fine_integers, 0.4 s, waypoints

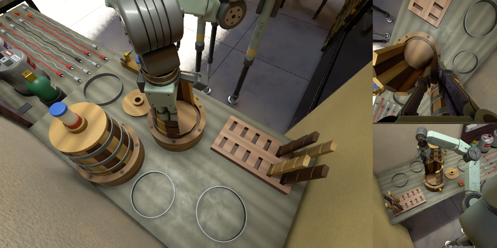R 719 9 257, -4 -1 -100, 94 34 -4, 11. Base. Camera 914 148 652, -41 -19 -89, -41 91 -1
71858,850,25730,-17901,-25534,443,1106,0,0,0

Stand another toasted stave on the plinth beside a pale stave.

71493,687,24930,-18001,-25720,86,22,-64,0,0
